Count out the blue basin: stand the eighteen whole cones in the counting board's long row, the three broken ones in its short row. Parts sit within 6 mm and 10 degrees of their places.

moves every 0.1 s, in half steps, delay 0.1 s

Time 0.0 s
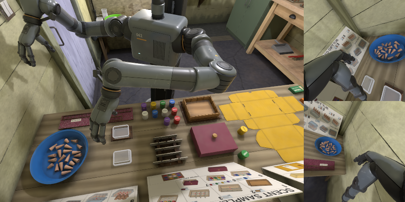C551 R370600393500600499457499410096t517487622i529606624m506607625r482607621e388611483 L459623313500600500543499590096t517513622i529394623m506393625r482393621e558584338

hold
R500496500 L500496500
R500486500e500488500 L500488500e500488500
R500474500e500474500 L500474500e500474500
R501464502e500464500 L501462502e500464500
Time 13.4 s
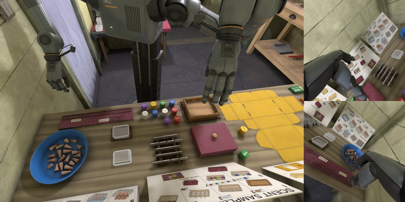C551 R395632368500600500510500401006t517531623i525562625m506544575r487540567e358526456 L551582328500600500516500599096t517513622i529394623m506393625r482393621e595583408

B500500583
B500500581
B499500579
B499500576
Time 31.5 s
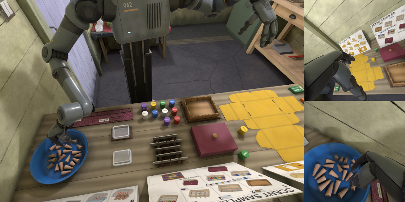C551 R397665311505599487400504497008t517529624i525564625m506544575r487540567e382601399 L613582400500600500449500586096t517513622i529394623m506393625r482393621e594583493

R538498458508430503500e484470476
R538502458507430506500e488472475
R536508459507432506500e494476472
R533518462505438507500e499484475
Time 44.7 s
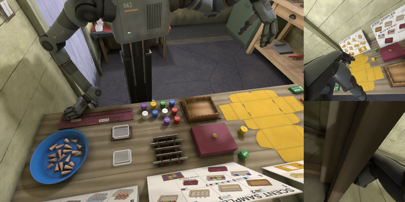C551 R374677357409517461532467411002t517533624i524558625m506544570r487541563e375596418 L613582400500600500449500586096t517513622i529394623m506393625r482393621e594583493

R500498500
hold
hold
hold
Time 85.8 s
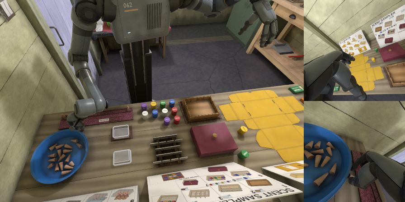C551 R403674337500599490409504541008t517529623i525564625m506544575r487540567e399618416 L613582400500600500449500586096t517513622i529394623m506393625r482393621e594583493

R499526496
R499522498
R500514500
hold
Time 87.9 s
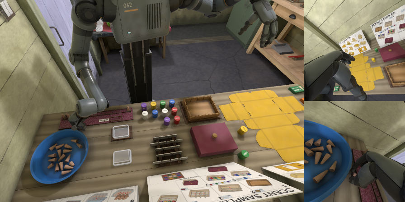C551 R405675338502599489407506537004t516531623i525560625m506544571r487540563e399618419 L613582399500600500449500586096t517513622i529394623m506393625r482393621e594583493

R556468579495438474500e443434597
R562472579496434472500e439420587
R561484565499430475500e445420564
R555496543501428480500e450428532
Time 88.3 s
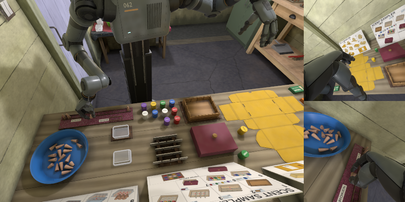C551 R417668354524597490403523494004t516531623i525560625m506544571r487540563e388605439 L613582400500600500449500586096t517513622i529394623m506393625r482393621e594583493

R538506516500428489500e452442497
R521514492497426499500e454454470
R506518476492426507500e456458457
R492518469488428513500e461458453
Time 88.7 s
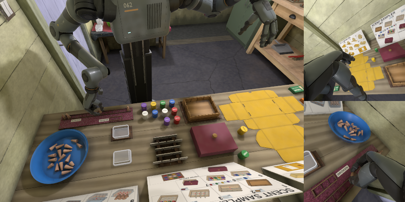C551 R427669360532594507423530444004t516531623i525560625m506544571r487540563e377592440 L613582400500600500449500586096t517513622i529394623m506393625r482393621e594583493

R479516463484430515500e463454458
R472514461480432514500e469452465
R469516465478438510500
R472518470479448508500
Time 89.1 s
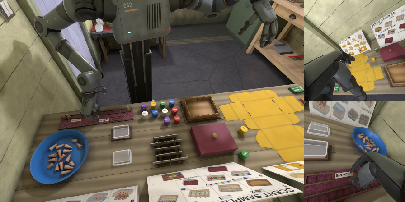C551 R423672353517598510461516409004t516531623i525560625m506544571r487540563e369582431 L613582400500600500449500586096t517513622i529394623m506393625r482393621e594583493

R480520480485464506500
R487520488491480504500
R493512494494492502500
hold
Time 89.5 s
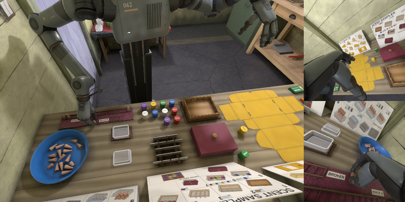C551 R419676348510599504489505401004t516531623i525560625m506544571r487540563e368579429 L613582400500600500449500586096t517513622i529394623m506393625r482393621e594583493

R500500500500500500500
hold
R499500498t501503499i500497499m500500499r500501499
Rt500501500i500499500r500500499
Rt500499500i500501500m500500501r500499500
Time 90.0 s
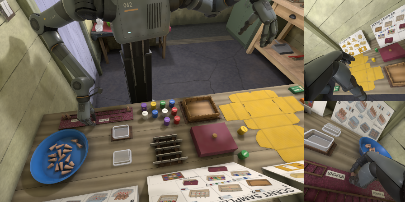C551 R418677348510599503490504401004t516531623i525560625m506544570r487540563e368580430 L613582400500600500449500586096t517513622i529394623m506393625r482393621e594583493

Rt500499500i500501500m500500501r500499501
Rt500498500i500502500
Rt500498500i500502500
Ri500503500
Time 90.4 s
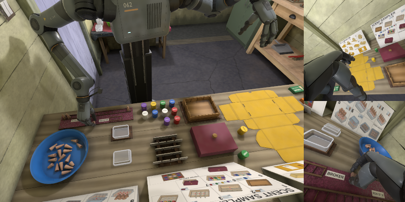C551 R418677348510599503490504401007t516530624i525562625m506544571r487540563e368580429 L613582400500600500449500586096t517513622i529394623m506393625r482393621e594583493

Ri500502500m500500502r500500502
Rt501500500m500500503r500500503
Rm500500503
hold
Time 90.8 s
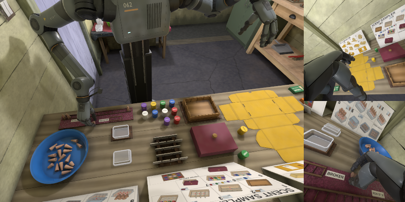C551 R418677348510599503490504401009t516528624i525565625m506543573r487540565e368580429 L613582400500600500449500586096t517513622i529394623m506393625r482393621e594583493

Rm500500501r500500501
hold
R498500501502500495500
R489506500515506471500
R480512497528510449500
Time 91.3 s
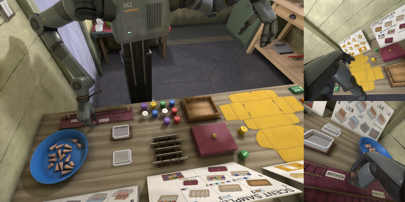C551 R418677348511599504490505401009t517528624i525565625m506543574r487540566e368579429 L613582400500600500449500586096t517513622i529394623m506393625r482393621e594583493

R476510494528512449500
R481510494521512460500
R490506497511506479500t499500500
R496502500
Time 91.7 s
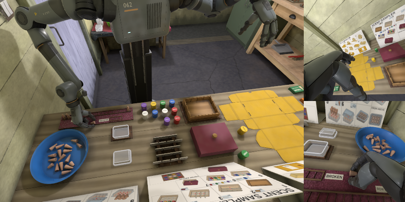C551 R415678348545587518487527404010t518528624i525564625m506543574r487540566e364569419 L613582400500600500449500586096t517513622i529394623m506393625r482393621e594583493

R499500503500500500500t499501500
hold
hold
hold
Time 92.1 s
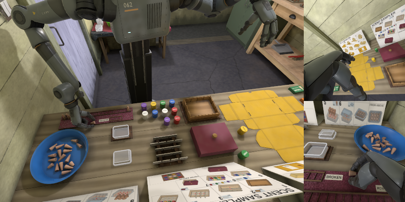C551 R415678348548586519487528405009t517529624i525564625m506543574r487540566e364568417 L613582400500600500449500586096t517513622i529394623m506393625r482393621e594583493

R499500496500496500500t500506500i500494500
R496500495500492500500t500506500
R496500495501494502500t500506500i500493500
Rt499507499i499493499
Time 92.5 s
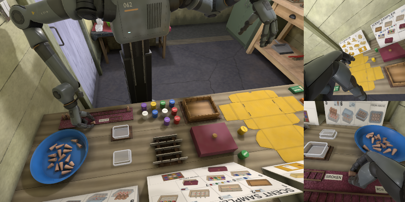C551 R415678347547586520490528405005t517530624i525561625m506543574r487540566e363567415 L613582400500600500449500586096t517513622i529394623m506393625r482393621e594583493

hold
Rt500506498i500496498m500500499r500501499
Rm500500498r500501498
R500498500t500506498m500500497r500500497
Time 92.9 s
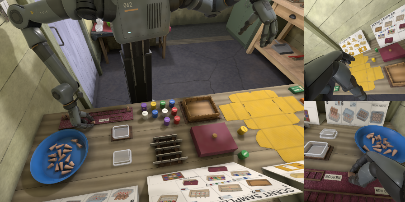C551 R414678347547586521491529405002t517531625i524557625m506543574r487540566e363566414 L613582400500600500449500586096t517513622i529394623m506393625r482393621e594583493

R500494500500498500500m500500497r500500497
R504482500497496503500
R513470501494492513500
R531472508488484530500e498492507
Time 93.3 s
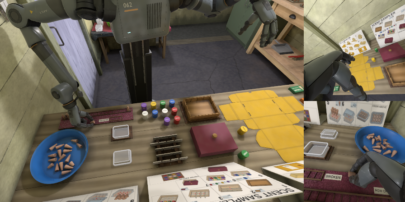C551 R415676347545586521492528404002t516533624i524558625m506544571r487540563e363565414 L613582400501600500449500586096t517513622i529394623m506393625r482393621e594583493

R549478511482476548500e502518506
R561484513474470557500e509550507
R564490516470468561500e517574504
R565496518465470560500e527592503
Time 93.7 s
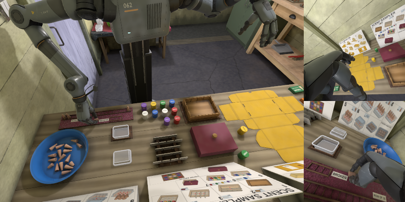C551 R423672349512598514502514401001t516533624i525558625m506544571r487541563e364568416 L613582400500600500449500586096t517513622i529394623m506393625r482393621e594583493

R565498518463470559500
R564500521460472558500
R564504523457474557500t502504499m500500499
R564506523453474556500
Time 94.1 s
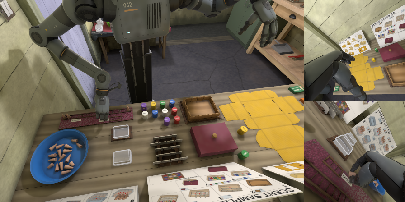C551 R436672352467593484523492403001t516533624i525558625m506544571r487541563e372590417 L613582400501600500449500586096t517513622i529394623m506393625r482393621e594583493

R562508523452474553500
R553510522455476545500
R546510519460480536500
R533512513469486525500
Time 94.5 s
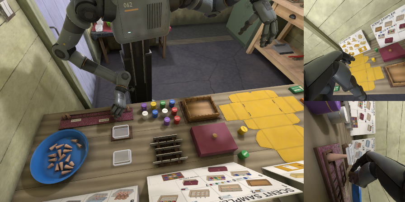C551 R448672356442562447548473416002t517533624i525558625m506544570r487541563e386608418 L613582400500600500449500586096t517513622i529394623m506393625r482393621e594583493

R520512507480492514500
R508508503491496505500
hold
hold
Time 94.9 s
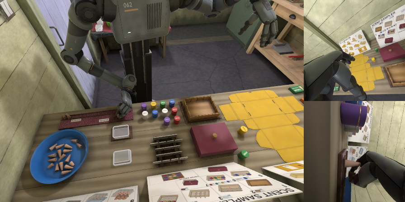C551 R454674358439544434558467425002t517533624i525558625m506544570r487541562e393614417 L613582400500600500449500586096t517513622i529394623m506393625r482393621e594583493

hold
hold
R501508497501500502500
R503514497
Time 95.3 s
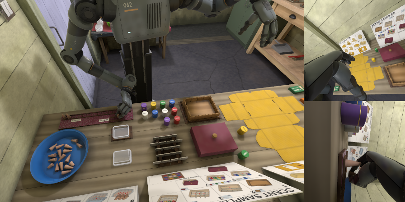C551 R453674358440544434558467425002t517533624i525558625m506544570r487541562e393614417 L613582400500600500449500586096t517513622i529394623m506393625r482393621e594583493

R501516497
R500514500
R500508500e503504492
R500504500
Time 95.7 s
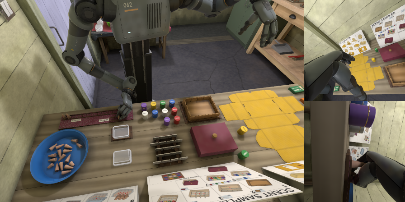C551 R454677357439544434558468425001t516533623i525558625m506544570r487541562e394615417 L613582400500600500449500586096t517513622i529394623m506393625r482393621e594583493

R500502500500500500500
hold
hold
Rt501501500i500499500
Rt500499500i500501500
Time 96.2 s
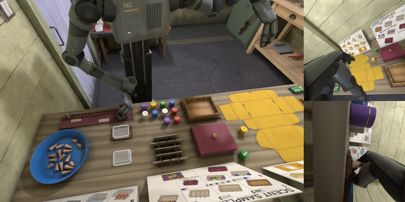C551 R454677357439543434558468425001t515533623i525558625m506544570r487541562e394615416 L613582400500600500449500586096t517513622i529394623m506393625r482393621e594583493

Rt500498500i500501500
Rt500497500i500502500
Rt500496500i500502500
Rt500495500i500503499
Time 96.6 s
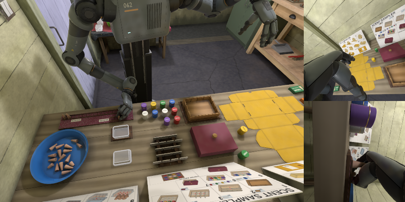C551 R454677357439544434558468425003t515533623i525560625m506544570r487541562e394615416 L613582400500600500449500586096t517513622i529394623m506393625r482393621e594583493

Rt501494501i500503500
Rt501494501i500502500
R498502501t501493501
Rt502493501
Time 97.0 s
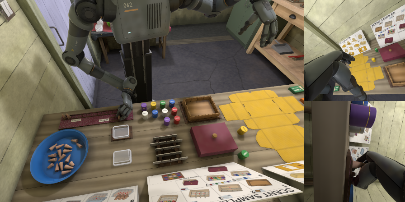C551 R454677357439543434558467425007t515530623i525564625m506544570r487541562e394615416 L613582400500600500449500586096t517513622i529394623m506393625r482393621e594583493

R498502501t502493501
Rt502492501
hold
Rt502492502
R498500501t503492502
R496488501
R497474503t503492502
R498462501t501497501
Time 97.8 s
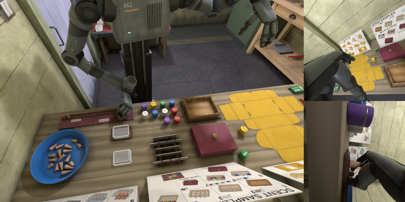C551 R454675357439544434558468425013t517524624i525564625m506544570r487541562e394615416 L613582400500600500449500586096t517513622i529394623m506393625r482393621e594583493

R497456499503500497500t499504500i500501500m500500503r500500502
R497450497521500481500t499506499m500500504r500500503
R493446494540498465500t499505499m500500504r500500503
R489458489552496457500t500503499r500500502
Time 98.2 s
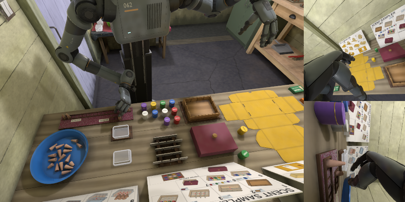C551 R453666357444557440555471422011t517526624i525564625m506543573r487540565e388610417 L613582400500600500449500586096t517513622i529394623m506393625r482393621e594583493

R480474480557496453500e425408473
R456486457556496451500m500500501r500500501e419372450
R430494433554498452500e423334433
R410498416546498459500
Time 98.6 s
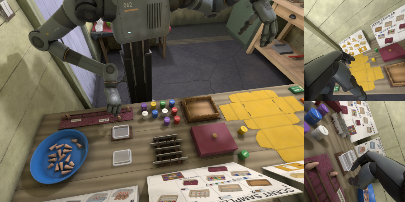C551 R447662351473592470549487414009t517529623i525565625m506543574r487540566e371589411 L613582400500600500449500586096t517513622i529394623m506393625r482393621e594583493

R401500407537500469500
R400500405528500477500
R400498405521500481500
R401500407513500489500
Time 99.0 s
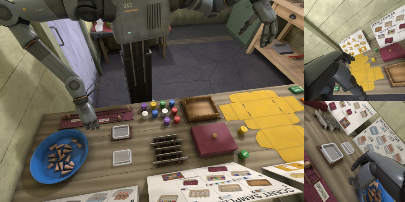C551 R426662332495600496548499412009t517529623i525565625m506543575r487540567e365557398 L613582400500600500449500586096t517513622i529394623m506393625r482393621e594583493

R401504407507500495500
R402510411503500497500
R404512410
R406516411
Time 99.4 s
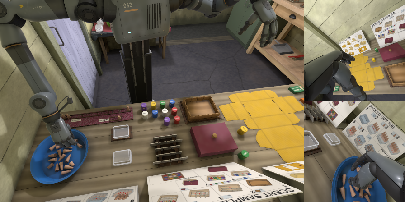C551 R404662312500600502548502412009t517529623i525565625m506543575r487540567e367553392 L613582400500600500449500586096t517513622i529394623m506393625r482393621e594583493

R408522411e519544454 Le500498500
R421530421499498503500e522558462
R437536441
R462534463
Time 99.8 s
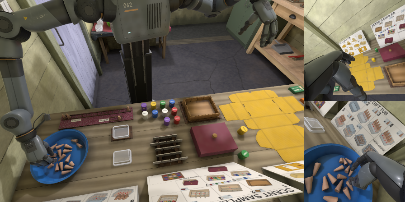C551 R385668294499600502548502413009t517529623i525565625m506543575r487540567e371562382 L613582400500600500449500586096t517513622i529394623m506393625r482393621e594583493

R484530487
R497516497
R500504500
hold
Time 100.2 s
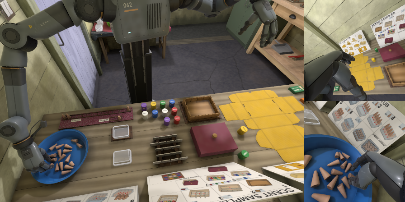C551 R382673291499600502548502412009t517529623i525565625m506543575r487540567e374571379 L613582400500600500449500586096t517513622i529394623m506393625r482393621e594583493

hold
hold
R500504500500502500500
R499514498500506500500
R499520498500506500500
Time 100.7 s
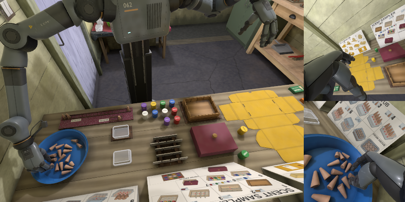C551 R382674291499600501547502412009t517529623i525565625m506543575r487540567e374571379 L613582400500600500449500586096t517513622i529394623m506393625r482393621e594583493

R500520500
R500514500
hold
hold
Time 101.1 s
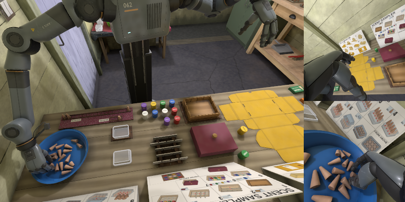C551 R382677291499600501545502411009t517529623i525564625m506543575r487540567e375574378 L613582400500600500449500586096t517513622i529394623m506393625r482393621e594583493

Rt500502500i500497500
Rt500504500i499495500
hold
Rt500504500i499494500
Rt501502500i500496499m500500499
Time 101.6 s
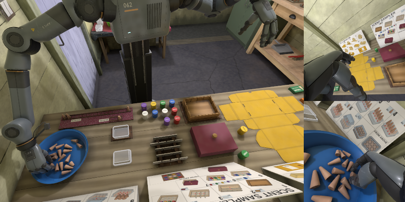C551 R382677291499600501545502411005t516531623i525561625m506543575r487540567e375574378 L613582400500600500449500586096t517513622i529394623m506393625r482393621e594583493

Rt501502499m500500498r500500498
Rm500500497r500500497
R500502500m500500497
R500502500m500500497r500500497
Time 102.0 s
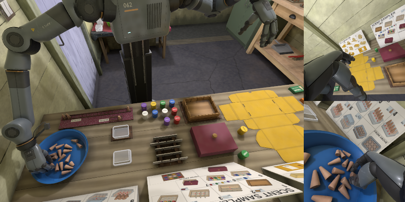C551 R382677291499600501545502411005t517531623i525560625m506543572r487540564e375574378 L613582400500600500449500586096t517513622i529394623m506393625r482393621e594583493

hold
hold
R500496500
R500490500
R500476500
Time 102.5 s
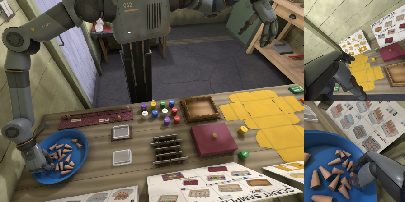C551 R382676291499600501545502411005t517530623i525560625m506543570r487540562e375574378 L613582400500600500449500586096t517513622i529394623m506393625r482393621e594583493

R501460504500502500500
R510444520500508500500
R521436539499512498500
R531454554499516498500
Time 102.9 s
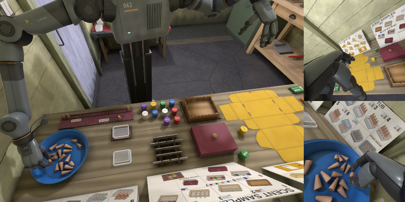C551 R383667294499600501542502409005t517530623i525560625m506543570r487540562e372565381 L613582399501600500449500586096t517513622i529394623m506393625r482393621e594583493

R539478564500518500500
R541490568500518500500
R545494575502522499500
R551498583502526499500
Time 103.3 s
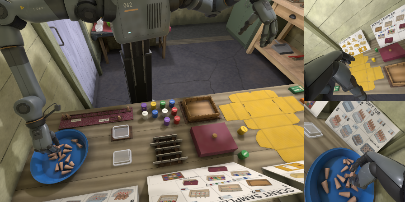C551 R392662307499600501529501404005t517530623i525560625m506543570r487540562e367555391 L613582400500600500449500586096t517513622i529394623m506393625r482393621e594583493

R556500592500526500500e482506567 Le500498500
R562500603500530500500
R566504607500532500500
R566518607500532500500
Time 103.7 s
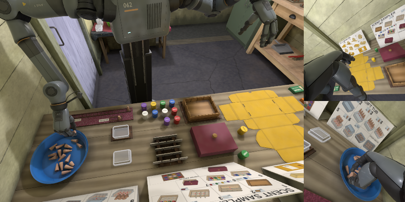C551 R406662328500600501508501400005t517530623i525560625m506543570r487540562e363555405 L613582400500600500449500586096t517513622i529394623m506393625r482393621e594583494

R560534595500528500500e504572562
R546552570500520500500e513578544
R531558542500512500500
R516550520502506499500
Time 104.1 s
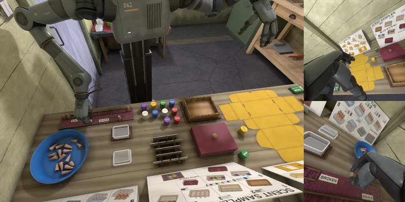C551 R417671347500600500489500401005t517530623i525560625m506543570r487540562e364570419 L613582400500600500449500586096t517513622i529394623m506393625r482393621e594583493

R504534505
R500516500
hold
R500500500
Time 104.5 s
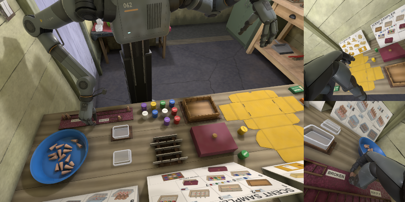C551 R419677348500600501488501401005t517530623i525560625m506543570r487540562e366578422 L613582400500600500449500586096t517513622i529394623m506393625r482393621e594583494

hold
Rt500502500i500499500
Rt500501500
Rt500499500i500501500
Rt500498500i500501500
Rt500498500i500502500
hold
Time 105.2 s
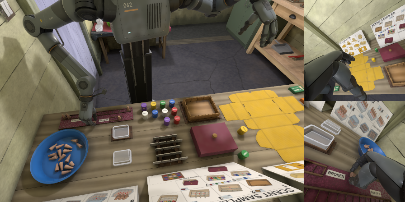C551 R419677348500600501488501401006t516529623i525561625m506543570r487540562e366578422 L613582400500600500449500586096t517513622i529394623m506393625r482393621e594583494

Ri500503500m500500501r500500501
Rt500501500m500500503r500500503
Rm500500504r500500504
hold
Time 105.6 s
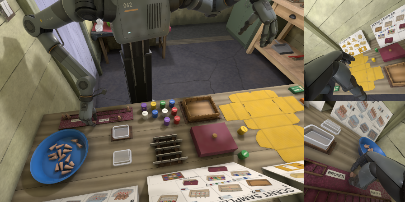C551 R419677348500600501488501401009t516528623i525564625m506543572r487540564e366578422 L613582400500600500449500586096t517513622i529394623m506393625r482393621e594583494

Rr500500502
Rm500500501
hold
R497500499502500495500t500499500
R489502498512504474500
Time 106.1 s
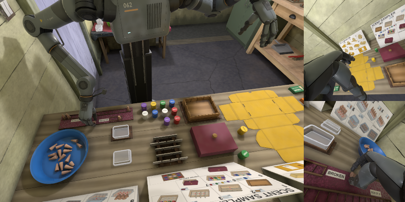C551 R419677348500600501488501401008t516529623i525564625m506543574r487540566e366578422 L613582400500600500449500586096t517513622i529394623m506393625r482393621e594583494

R481504496520506456500
R479506495522508447500
R481506496521508449500
R486504497516508462500
